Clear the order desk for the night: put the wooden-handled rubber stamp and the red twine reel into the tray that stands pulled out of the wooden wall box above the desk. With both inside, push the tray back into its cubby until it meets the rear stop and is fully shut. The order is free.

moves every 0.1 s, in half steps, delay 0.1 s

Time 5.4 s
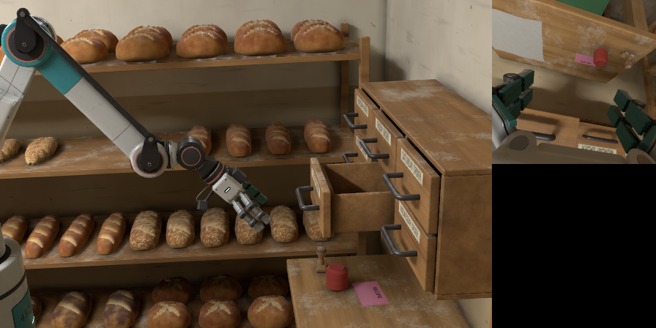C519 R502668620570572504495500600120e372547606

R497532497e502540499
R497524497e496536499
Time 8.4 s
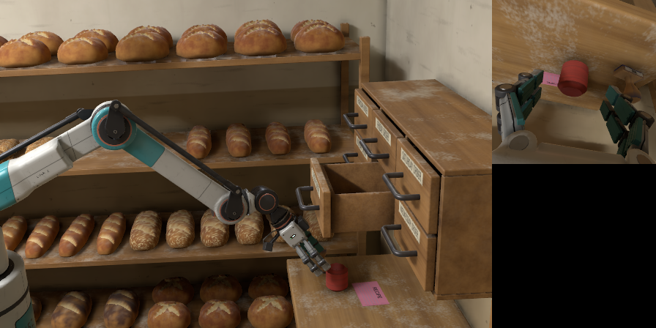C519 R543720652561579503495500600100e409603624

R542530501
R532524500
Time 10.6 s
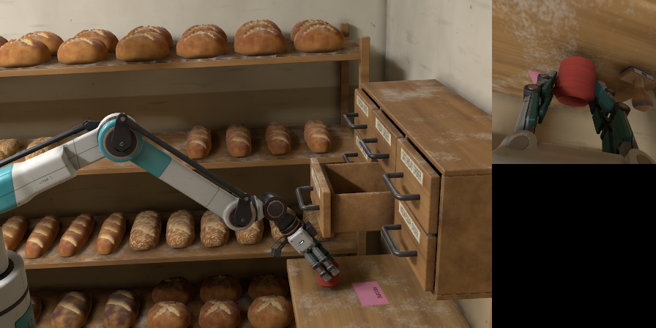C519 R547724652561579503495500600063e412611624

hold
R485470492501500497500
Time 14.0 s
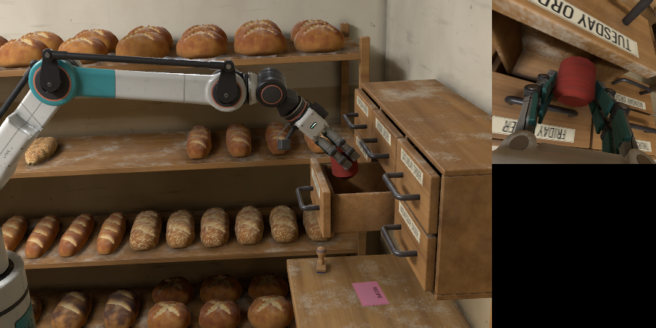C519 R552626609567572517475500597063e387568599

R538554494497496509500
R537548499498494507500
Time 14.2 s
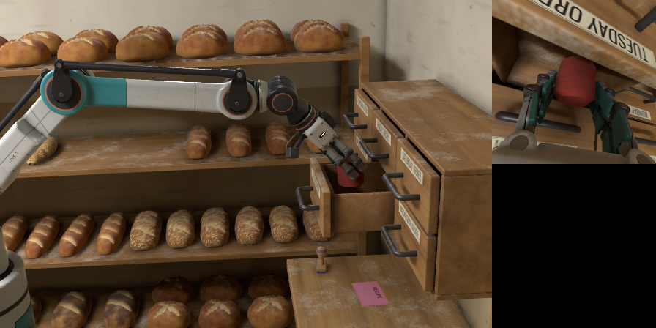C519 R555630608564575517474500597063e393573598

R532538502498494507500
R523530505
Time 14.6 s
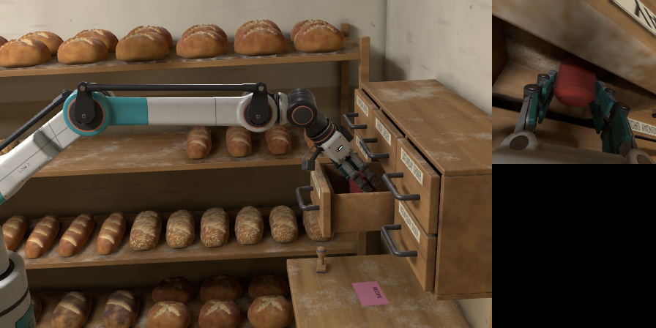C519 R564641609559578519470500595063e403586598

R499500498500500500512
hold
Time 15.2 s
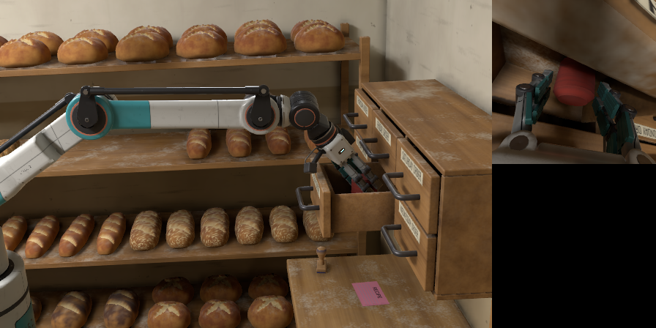C519 R564642609559579518470500595075e404588598

hold
hold
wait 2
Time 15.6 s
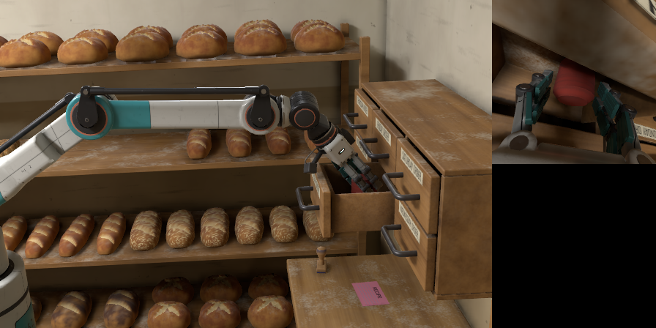C519 R564643609559579518470500595075e404588598

R496496499
hold
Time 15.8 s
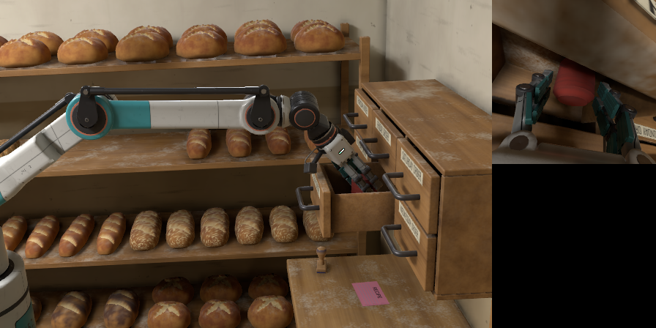C519 R564643609559579518470500595075e404588598

hold
hold
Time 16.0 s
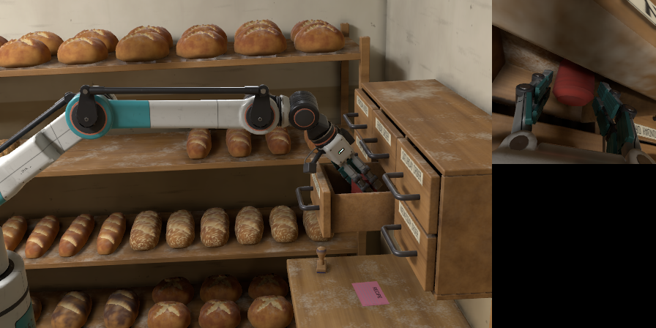C519 R564642609559579518470500595075e404588598

R481486493
R465476488
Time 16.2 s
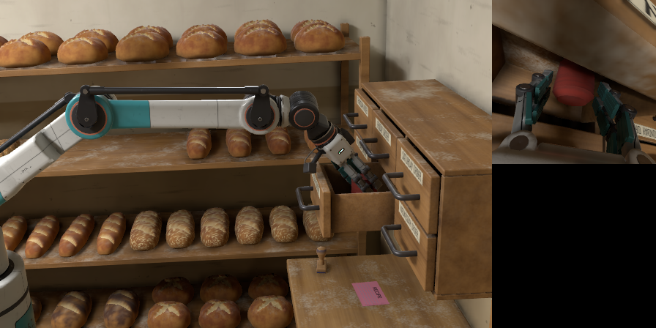C519 R564642609559579518470500595075e404588598

R458464486
R461454489500502500500
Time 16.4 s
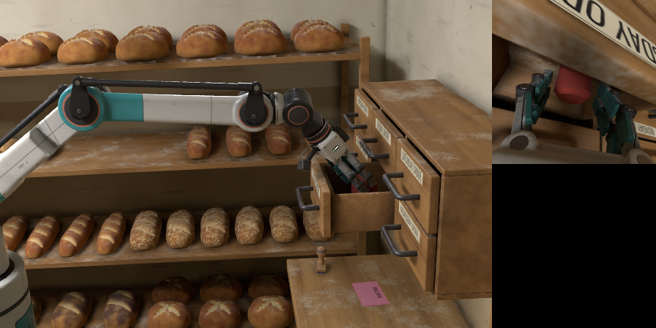C519 R559639608559578518470500595075e401583598

R461446498500504500500
R460438506500506500500
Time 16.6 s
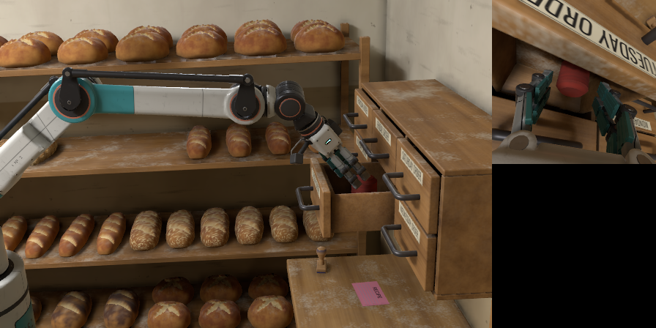C519 R555634607559578518471500596075e397578598

R452436515500508500500
R442438523500508500500
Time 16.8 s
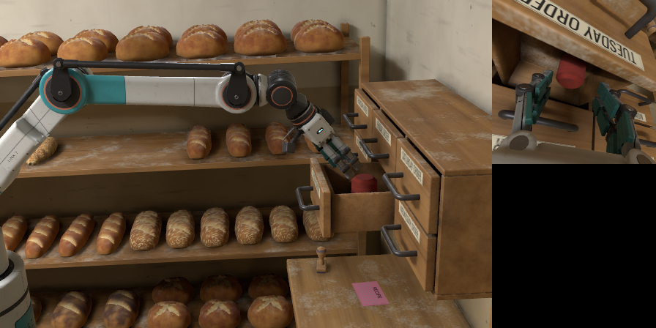C519 R551628608560578516474500596075e392573598

R429450535500508500500
R421466548502508499500
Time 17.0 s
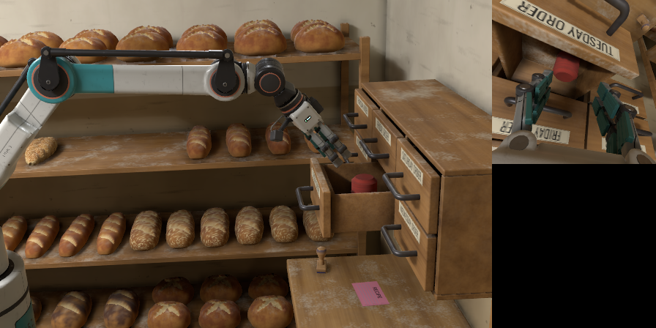C519 R544621611560578514477500597075e385567600

R418492560500510500500
R419516563500508500500
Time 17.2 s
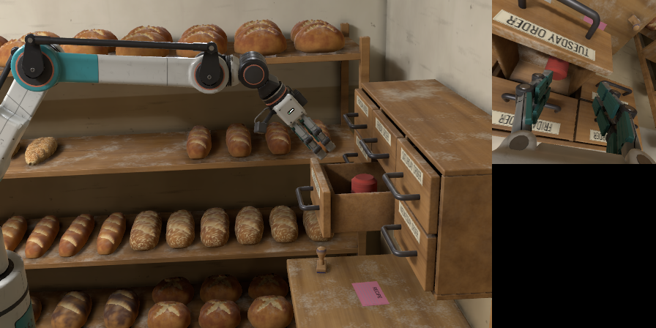C519 R535619617561578513480500598075e377560602

R428538565500508500500
R438554564501506502500
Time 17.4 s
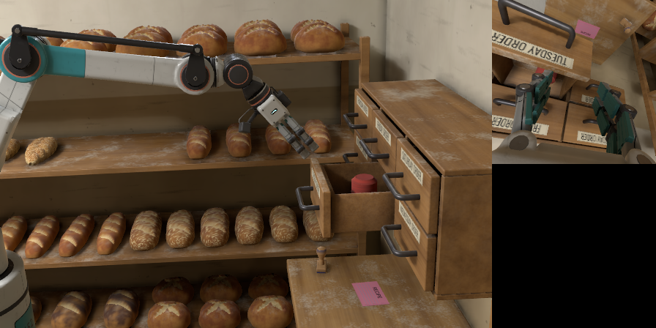C519 R527622624562578511483500599075e369555604

R453568563501506502500
R465576562501506502500
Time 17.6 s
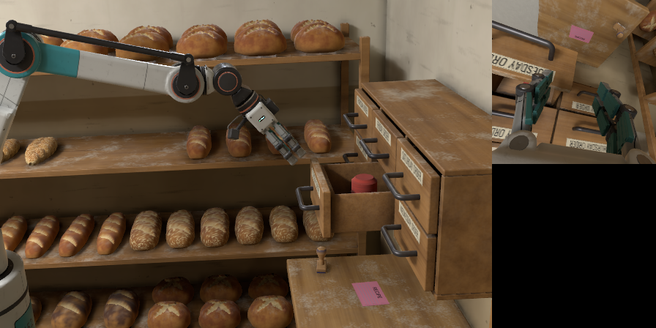C519 R520629632562578509486500599075e365553606

R477582560
R487586559501502502500
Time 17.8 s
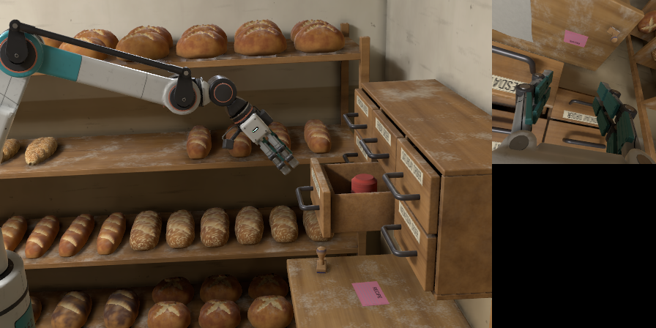C519 R517638639562578508488500599075e365553609

R495586556501504502500
R499586555
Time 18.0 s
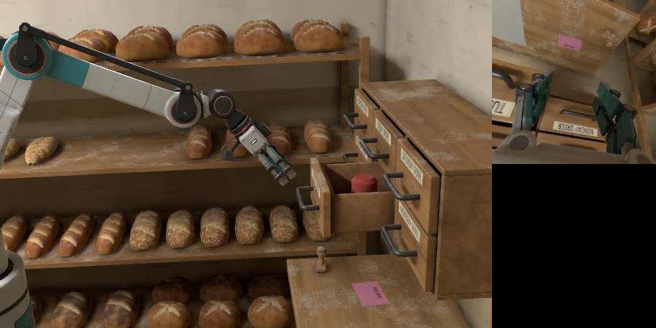C519 R517646644562578507489500599075e368555612

R502588554501502502500
R506590551
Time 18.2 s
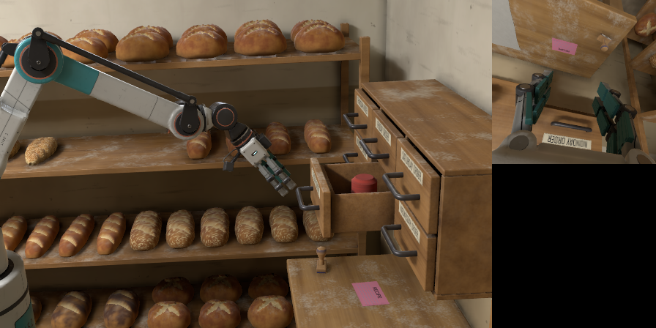C519 R517656650562578507490500600075e372558615

R508590552501502502500
R508588552500504500500
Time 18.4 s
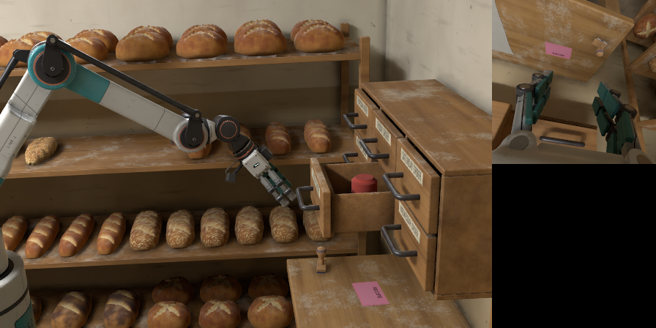C519 R518669658562578506491499600075e378563619

R509588549
R509586549501502502500
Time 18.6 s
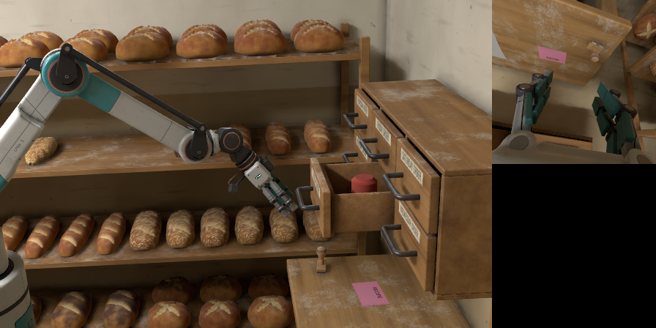C519 R520679664562578505493500600075e384569624

R510582545501502502500
R510578543
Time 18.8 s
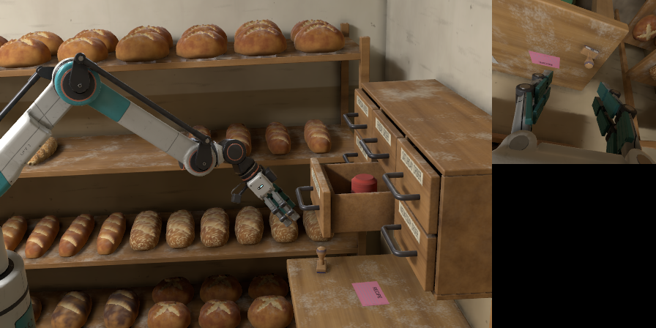C519 R521689670562578504494499600075e389575628

R508570539500502500500
R507560534
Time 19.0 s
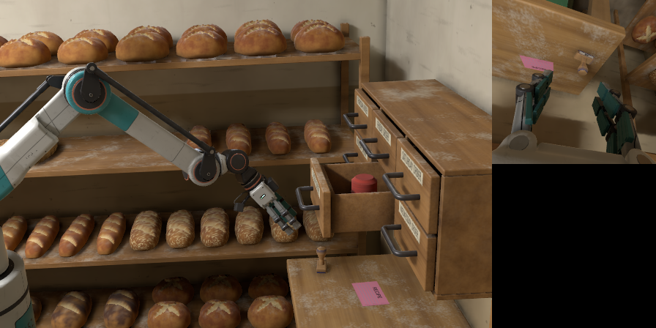C519 R522698674562578504494500600075e393582632

R505550528
R505540522501500502500
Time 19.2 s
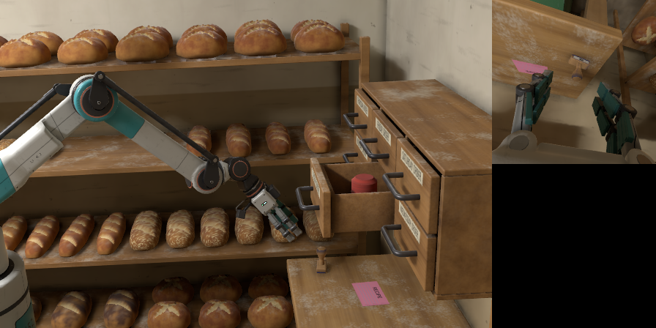C519 R523705678562578503495500600075e396588635

R501520510
R499502503
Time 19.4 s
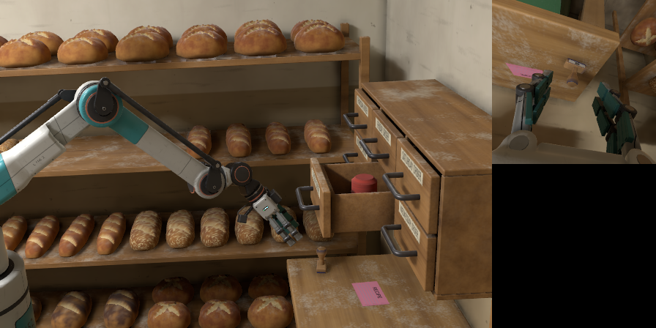C519 R524709680562579503495500600075e398592637

hold
hold
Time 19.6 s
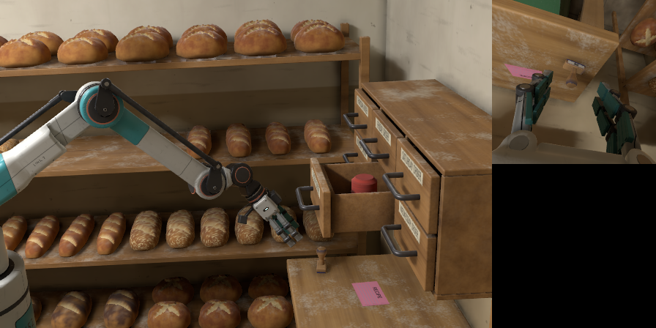C519 R524710681562579503495500600075e399593638

R525516498
R551536501
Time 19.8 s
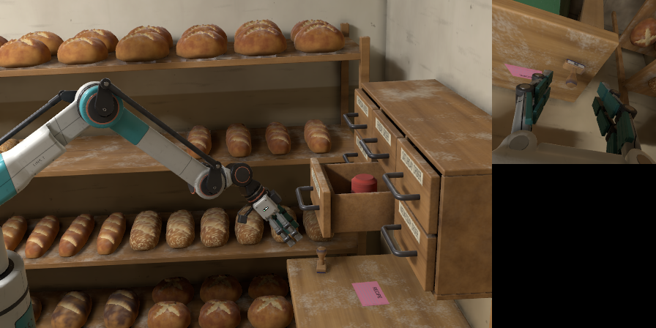C519 R525710681562579503495500600075e399593638

R561544501500502500500
R559540500
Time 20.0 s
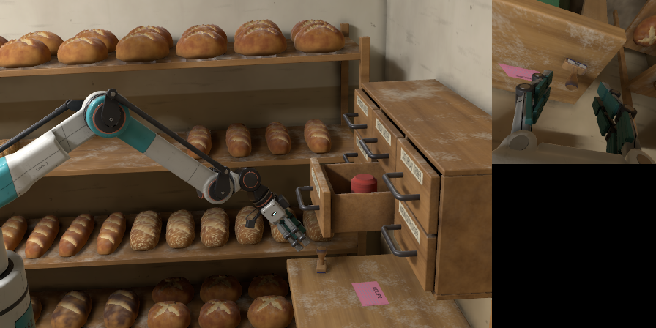C519 R530714681561579503495500600075e402599638

R551532501
R542528499
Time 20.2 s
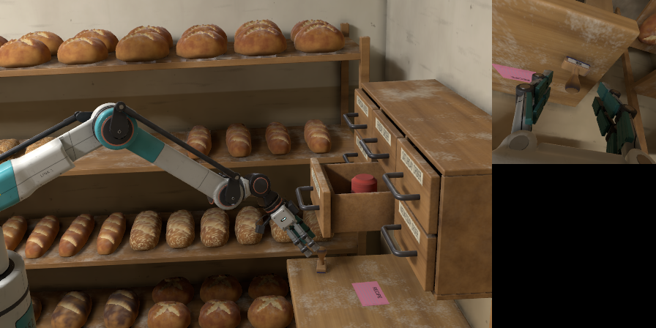C519 R537719681561579503496500600075e406608639

R534522500
R525516498
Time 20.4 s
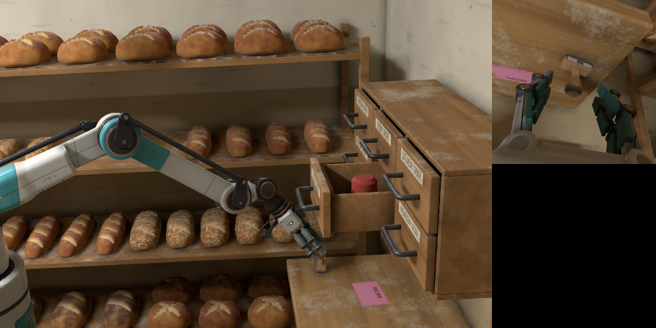C519 R543724682561579503496500600075e408615639

R512506498
hold
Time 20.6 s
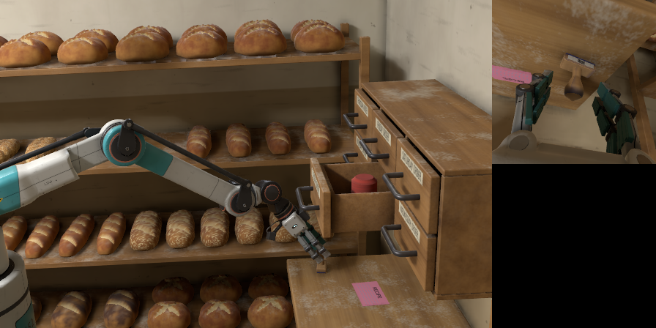C519 R545726682561579503496500600075e410619639

hold
R497496499500500500460
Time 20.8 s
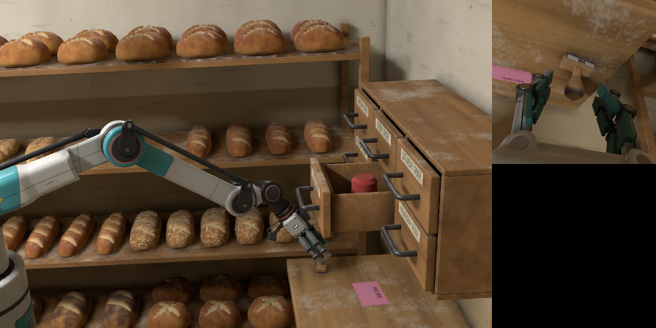C519 R545725682561579503496500600075e410620639

R499498498500500500460
R499498498500500500460
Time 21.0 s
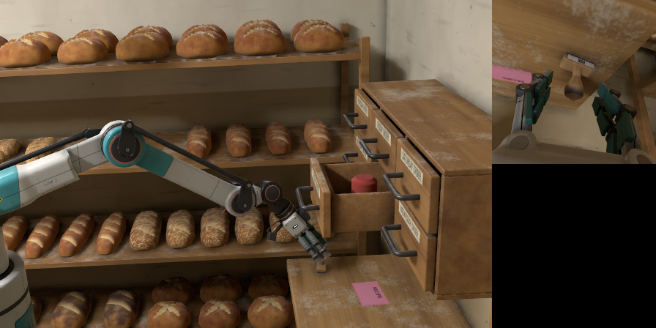C519 R545726682561579503496500600075e410620639

R497496497500500500460
R497494497500500500460
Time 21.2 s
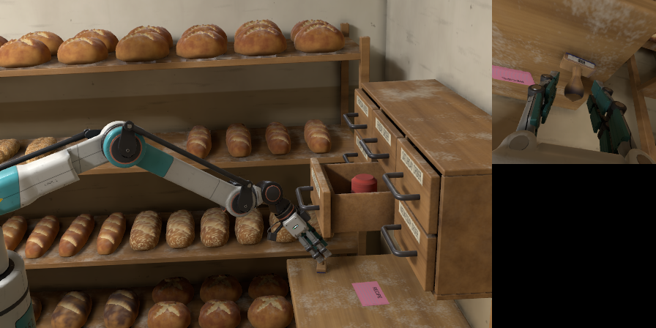C519 R546726682561579503496500600045e410620639

R497496499500500500463
hold
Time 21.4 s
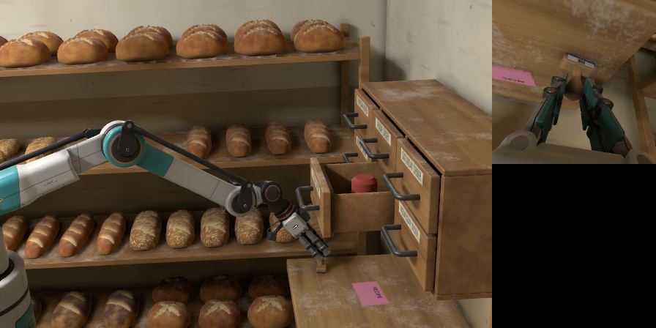C519 R545726682561579503496500600029e410620639

hold
R497496499
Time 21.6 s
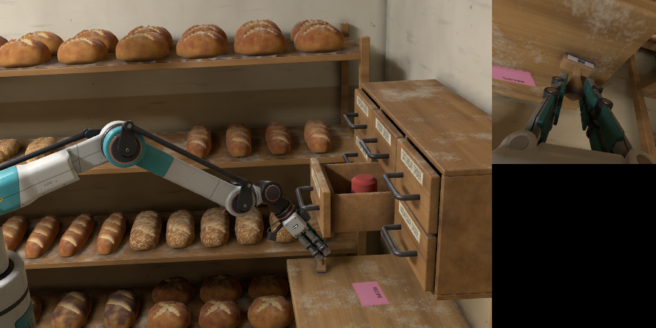C519 R545726682561579503496500600028e410620639

R493488498
R487482498
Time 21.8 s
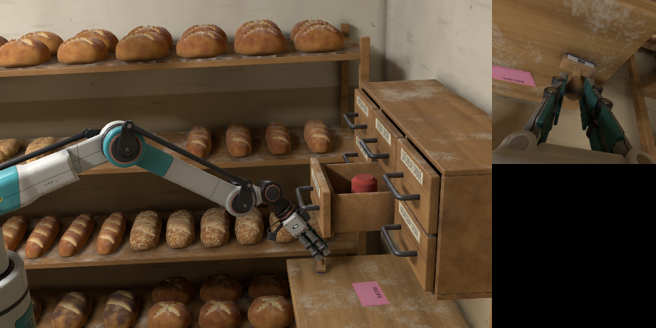C519 R545725682561579503496500600028e410620639

R472478496
R463480495
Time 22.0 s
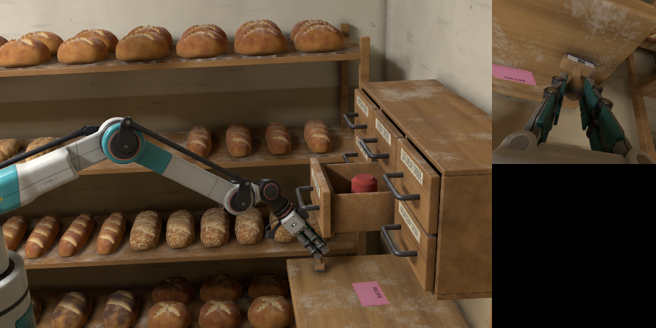C519 R544724682561579503496500600028e409618639

R472488496
R489494499500500500500
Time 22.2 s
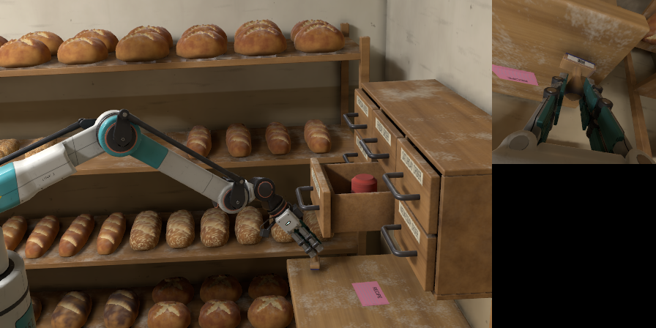C519 R540722681561579503496500600028e408613639

hold
hold
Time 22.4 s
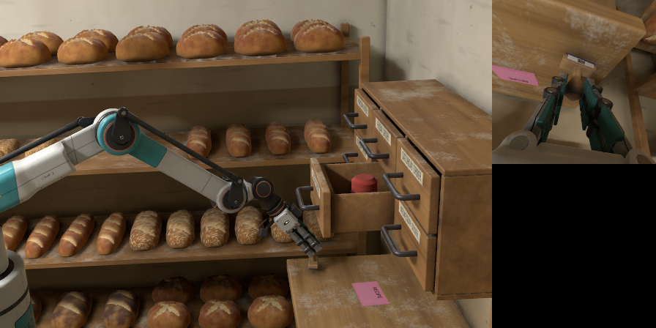C519 R539722681561579503496500600028e407612639

R501470489
R503440482501500497500
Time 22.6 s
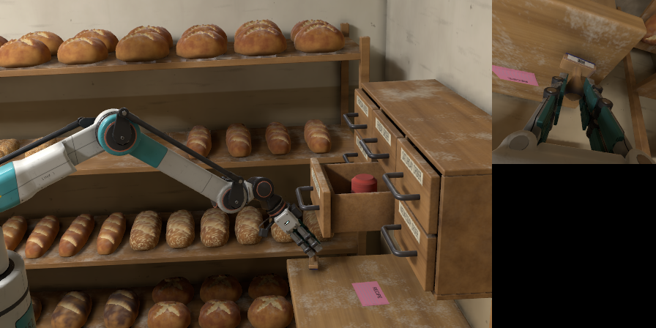C519 R539722681561579503496500600028e407612639

R503418476
R505408471501500496500
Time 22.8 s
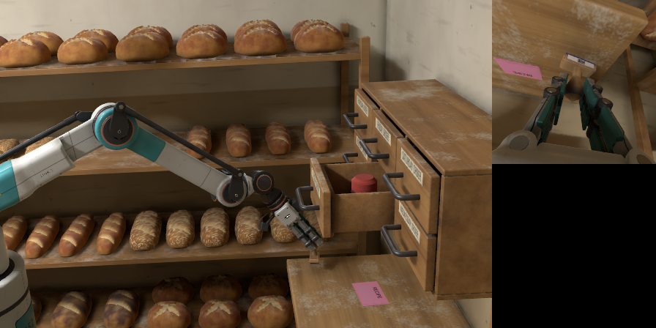C519 R540714679562578503496500600028e406607637

R507402468
R507398468501500496500
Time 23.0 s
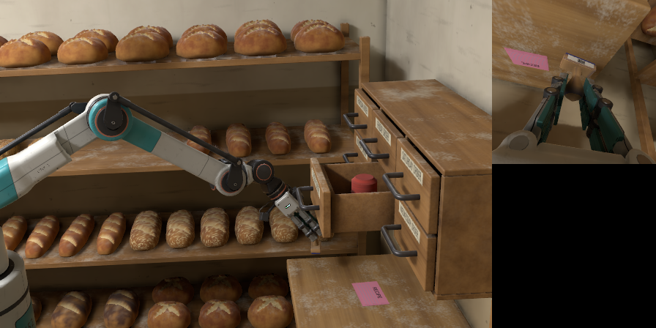C519 R541704676563578503496500600028e404601635

R505396471501502496500
R505396469501502496500
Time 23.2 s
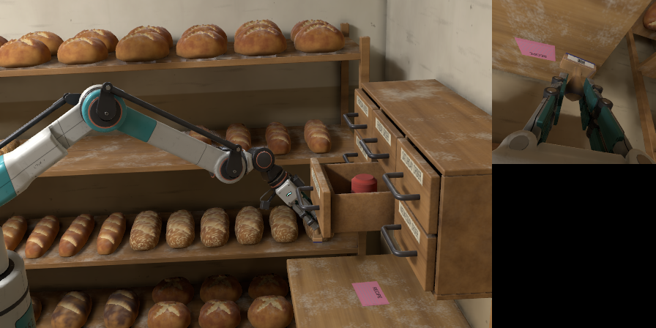C519 R541695674563577503496500600028e402594632

R507396468499500496500
R506396467498500494500
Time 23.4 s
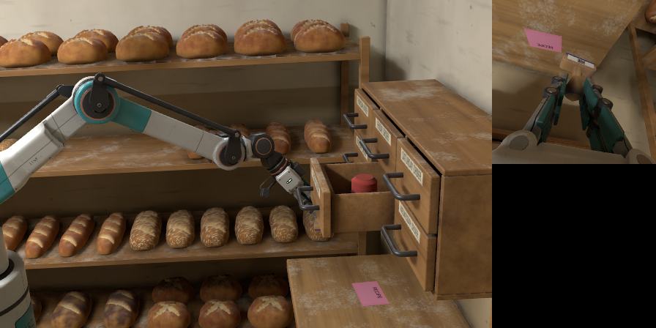C519 R542681670564576503496500600028e398588630

R504398467
R504396467501500496500
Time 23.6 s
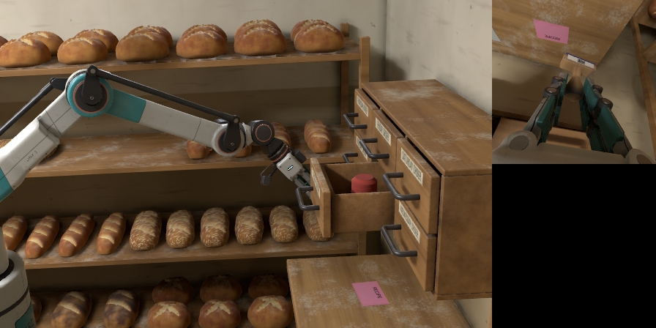C519 R543670666566576502496500600028e396583627

R506396467503502495500
R506398465500502494500
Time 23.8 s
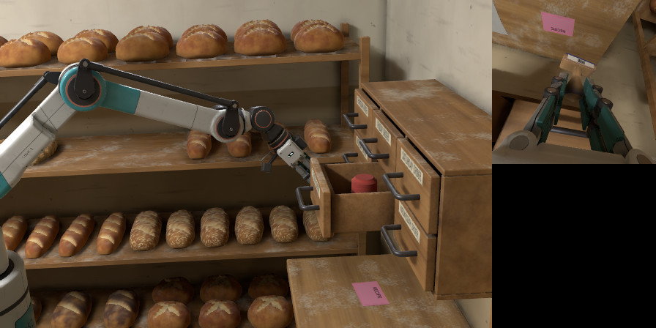C519 R544659663566575502497500600028e393578625

R505398463
R504398461501500496500
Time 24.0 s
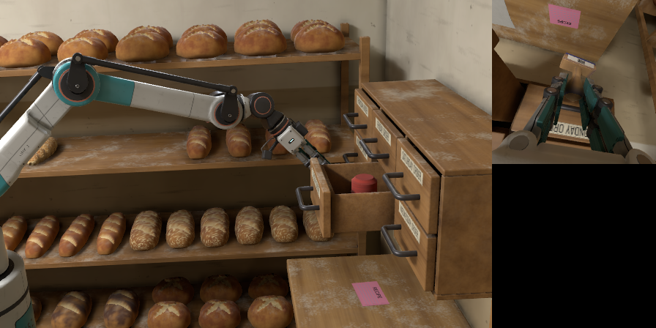C519 R545648659567574502497500600028e390574623

R507400456503502495500
R508404451500502494500
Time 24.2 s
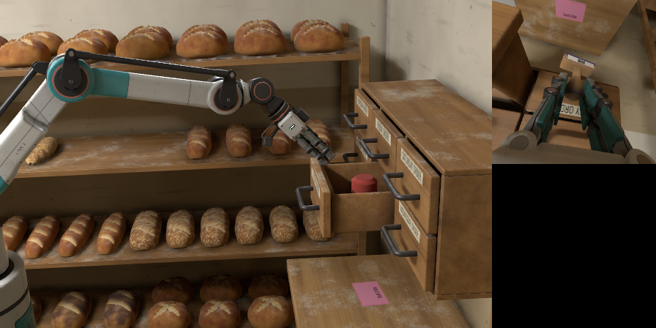C519 R546637655568573502497500600028e387571620

R506408446
R505412437501502496500
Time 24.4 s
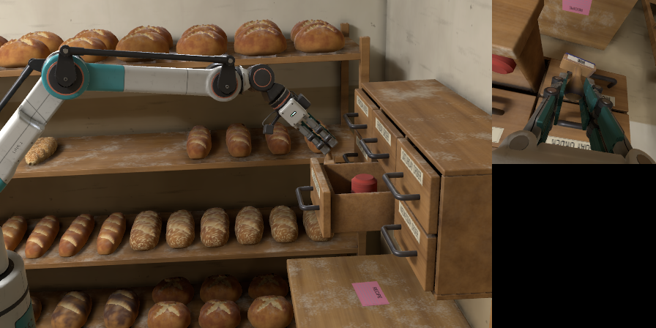C519 R547627650569572501498500600028e386569618

R504422425501504497500
R502436413
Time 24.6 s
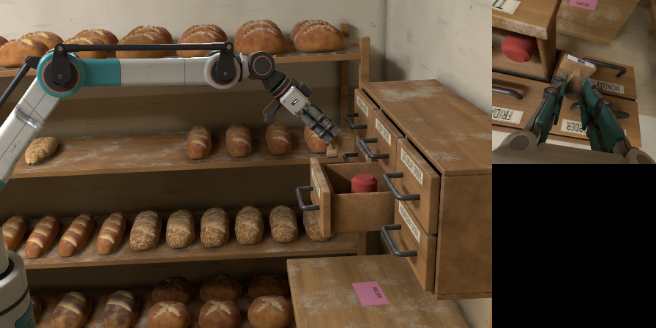C519 R547618643570571501499500600028e384567615

R497454404500504500500
R493468397500506500500
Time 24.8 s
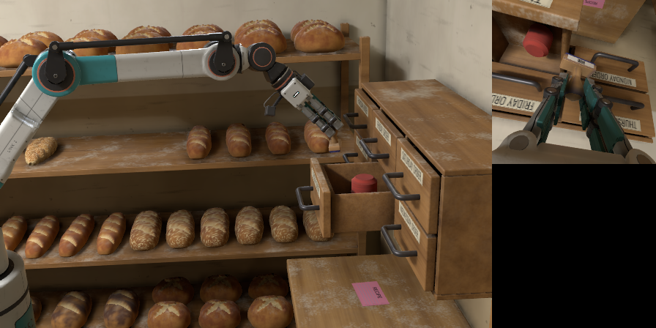C519 R548613636570572501500500600028e383566612

R494480395499506503500
R496494394499506504500
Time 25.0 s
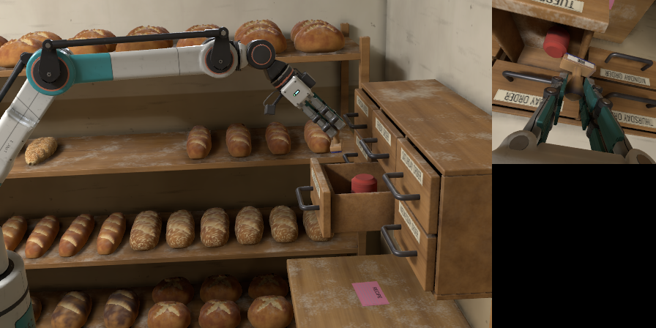C519 R547609622569572499502500600028e382564608

R503512398499506504500
R508528405499506504500
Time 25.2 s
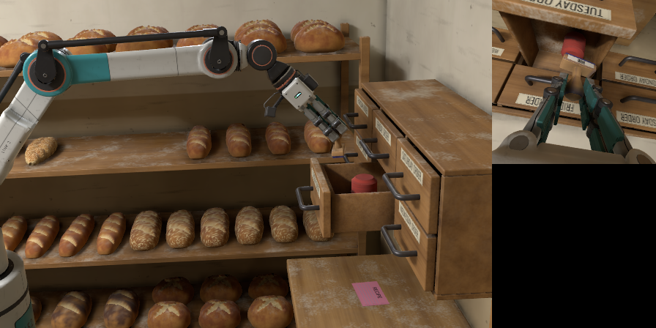C519 R547609610568573497504500600028e382564604

R512540425501508504500
R513548443499506504500
